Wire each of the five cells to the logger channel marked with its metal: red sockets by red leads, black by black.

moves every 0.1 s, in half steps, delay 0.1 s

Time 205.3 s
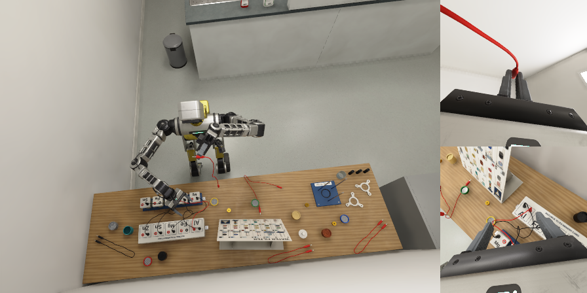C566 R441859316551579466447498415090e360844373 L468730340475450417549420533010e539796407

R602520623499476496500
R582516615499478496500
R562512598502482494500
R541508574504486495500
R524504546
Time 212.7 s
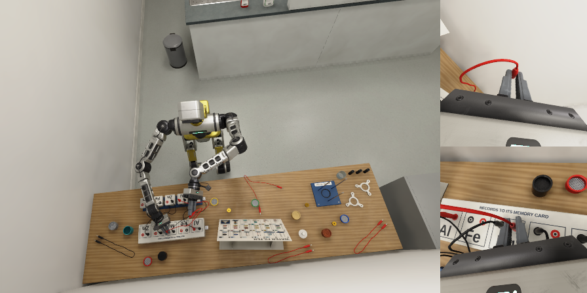C566 R396906278528577443410500456010e357863378 L448815293491513401450414493010e513806388

R500506500
R500510500
R500518500
R500526500
R499528502
R499530502
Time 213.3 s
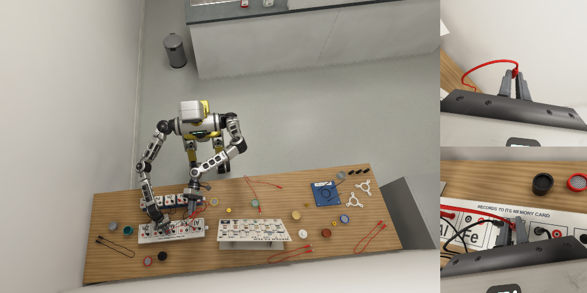C566 R396908278529576442410500456010e357864378 L448815293491513401450414493010e513806388

hold
hold
R499522502
hold
hold
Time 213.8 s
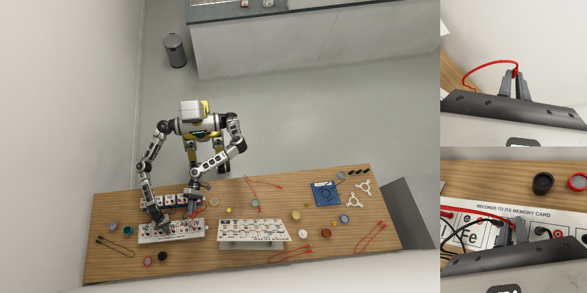C566 R396909278529576441410500456010e357864378 L448815293491513401450414493010e513806388

hold
hold
R499512502 L501500498
R500502500504500501513
R500500500 L500500500
hold
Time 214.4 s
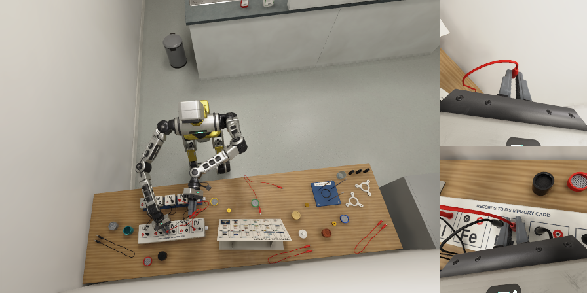C566 R396909278528577443410500456023e357864378 L449815293491513401450414493010e513806388

hold
R499496502
R494480513
R487460523 L500500500
R484440527
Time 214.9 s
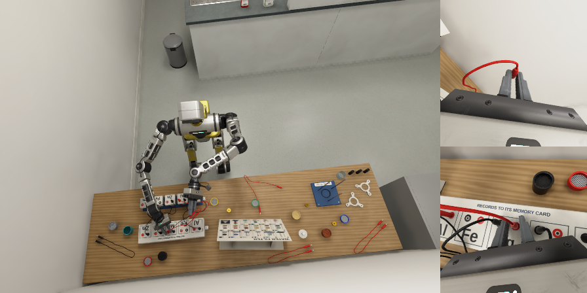C566 R396906280528577443410500456023e353863380 L449815293491513401450414493010e513806388

R487428523
R490408520e473458509
R489390518500502500500 L499504502501500498500
R482382518500510500500 L491526510505500489500
R475382516500520500500 L480554519512500480500
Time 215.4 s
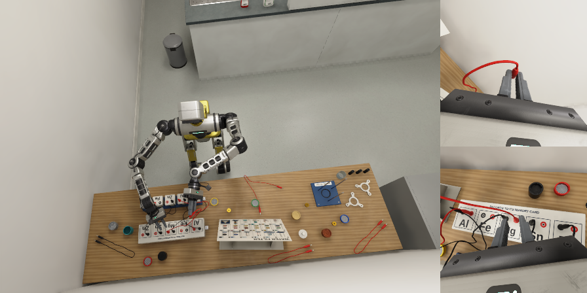C566 R392883286527577442409500457023e346852382 L448815294492514401449415492010e513806388

R463384512500532500500 L470584531519502468500
R458390509500540500500 L467604543524502459500
R463410506500538500500 L465614557526506453500
R472438504502530501500 L465612565528508452500
R485470502502516501500 L469606572531512449500e458492503
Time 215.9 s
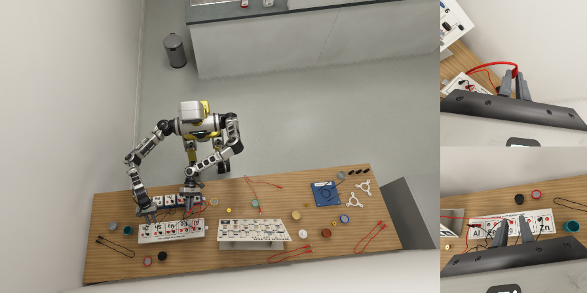C566 R383855289509577436401500486023e347841382 L440840305497534406423439481010e505806387

L471602579534514447500
R498500499 L475594587534518447500
L481588590533522451500
L488584580528520458500
L491584562521516469500
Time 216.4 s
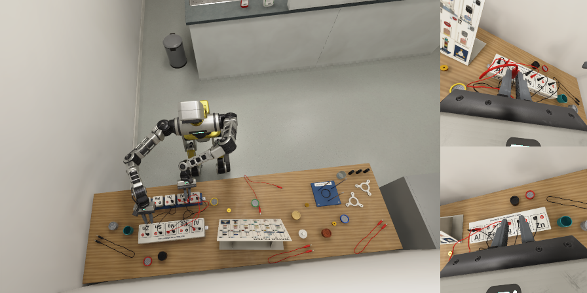C566 R382853289506577437400500490023e347841381 L434865327505559419402487485010e495805388

L495588534514510481500
L498588514
L499578504501502498500
L499562502
L500536500500500500500e497528489
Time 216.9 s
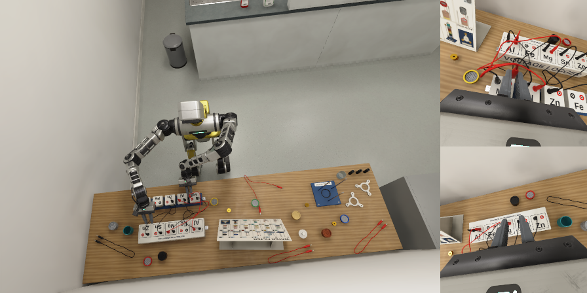C566 R382853289506577437400500490023e347841381 L433887333507564424400500491010e489814384

hold
hold
hold
hold
hold
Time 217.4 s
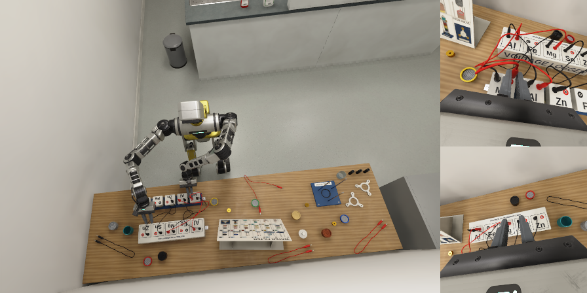C566 R382853289506577437400500490023e347841381 L433890333507564424400500491010e490816383

L500512500
L500522500e503522490
L499526502e506532487
L500522500e505530489
L500518500e502522492
L500514500e499512496
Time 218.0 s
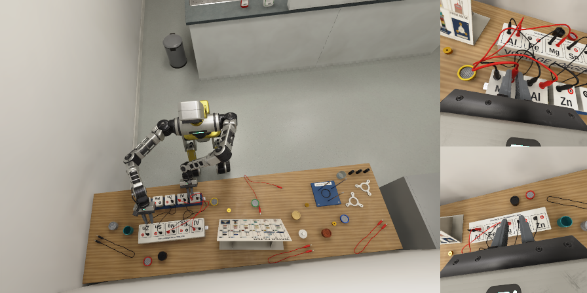C566 R382853289506577437400500490023e347841381 L433895333508564424400500490010e490823381

L500512500
L498512499
L500508500
L499504502
hold
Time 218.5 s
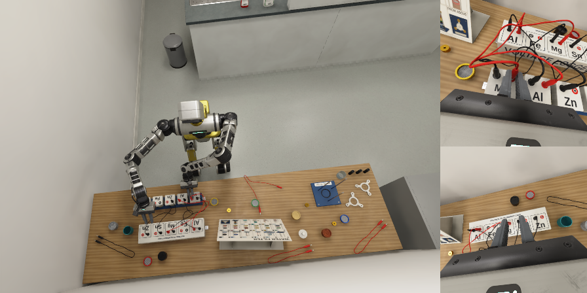C566 R382853289506577437400500490023e347841381 L433898333507564424400500490010e490824380

hold
hold
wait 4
L498506499
L498510499
L498518501
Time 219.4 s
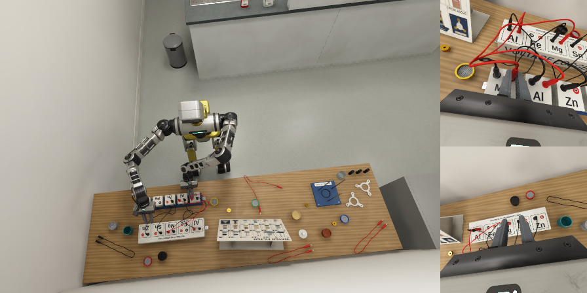C566 R382853289506577437400500490023e347841381 L433899333508564423400501490010e489824380

L498524501e504526493
R501502498 L498528501e507532491
L498528501e507534491
L498528501
hold
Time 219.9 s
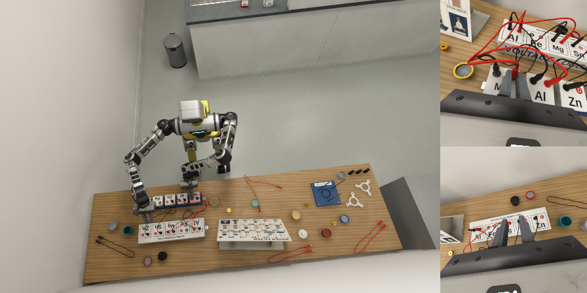C566 R382852289506577436400500490023e347841381 L433901333508562422401500490010e490829379

hold
hold
hold
L498510501
L498502501506502502513
hold
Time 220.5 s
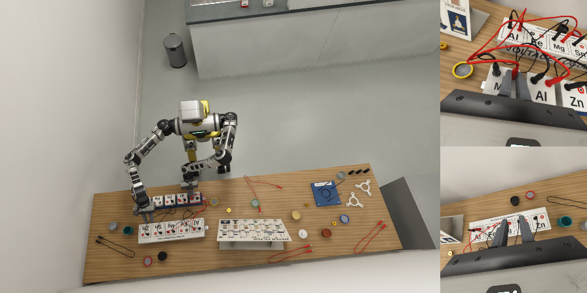C566 R382853289506577437400500490023e347841381 L433902333508563423400500490015e490829379

L500500500
hold
L501496502
L497482518
L496464530
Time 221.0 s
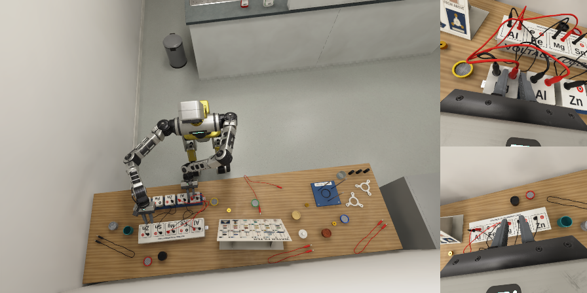C566 R382853289506577437400500490023e347841381 L433900335507564424400500491023e491828379

L498444530
L498428520
L502408509
L510394503
L535394502
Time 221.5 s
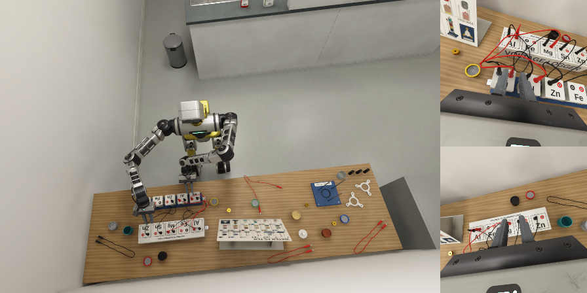C566 R382853289506577437400500490023e347841381 L433879340507564424400500491023e496815383

L563406503
L592426505
L610444506
L619456505
L623462506
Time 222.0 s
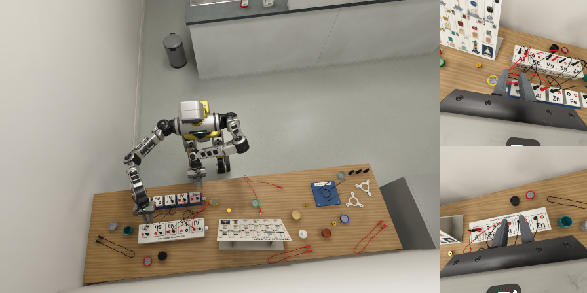C566 R382853289506577437400500490023e347841381 L457860341507564424400500491023e523805391

L623464506
L623464506
L623464506
L623464508
L623464508e590530592
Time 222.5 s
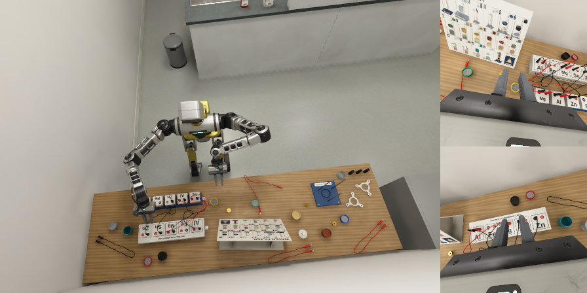C566 R382853289506577437400500490023e347841381 L490850342507564423400500491023e554809410

L617466506
L595470504
L570480503
L537488502
L513496499
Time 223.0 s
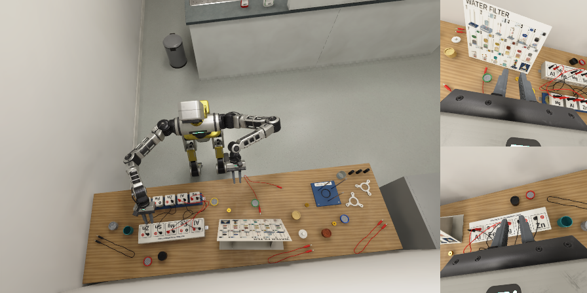C566 R382853289506577437400500490023e347841381 L512844344507564424400500491023e567817426

hold
hold
L471500506503506518500
L438500514508514538500
L414500517512520553500
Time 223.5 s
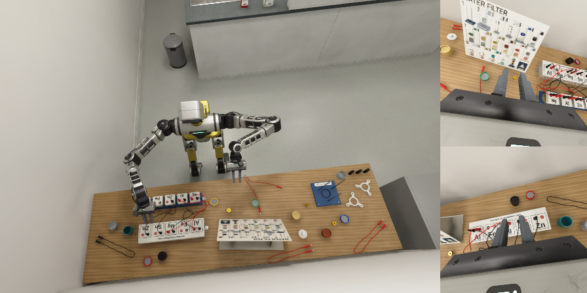C566 R382853289506577437400500490023e347841381 L506844345495566425401487495023e568818426

L401498520514524562500e508516502
L396494523514526568500
L400488522513524570500
L412478519513520570500
L423468516513516570500
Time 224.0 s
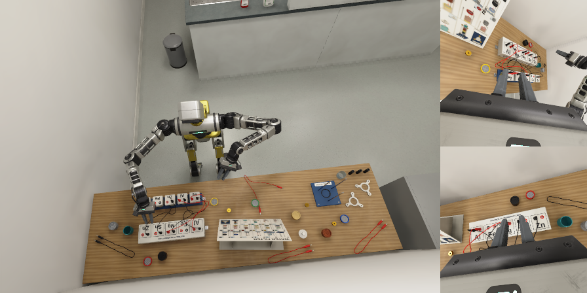C566 R382853289506577437400500490023e347841381 L481841350443556440426433509023e569824425

L438456512513512572500
L452448507513510572500
L468440501513506572500e508528502
L482434499515500573500e506528502
L498430493515496573500
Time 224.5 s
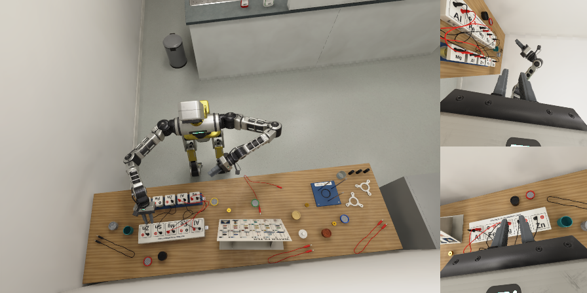C566 R382853289506577437400500490023e347841381 L469827352415514449483401501023e571832425

L512434489515494571500
L526440480516490569500
L538448475518486569500
L555458468518484569500
L569466463518480568500
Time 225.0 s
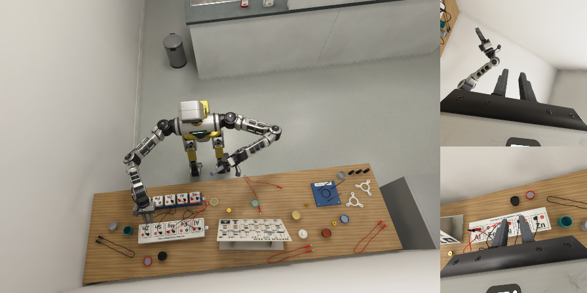C566 R382853289506577437400500490023e347841381 L477812346426470439546412488023e572845424

L582476459521476566500
L591484459523474565500
L601500458524472563500
L605514461524468561500
L607530468527464560500
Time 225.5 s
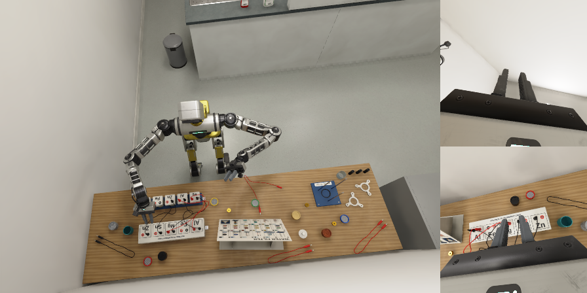C566 R382853289506577437400500490023e347841381 L502810335468453418589456490023e573850427

L609544475528462556500
L614562480531460552500
L614574487531460550500
L609586496532458549500
L606594507534456547500
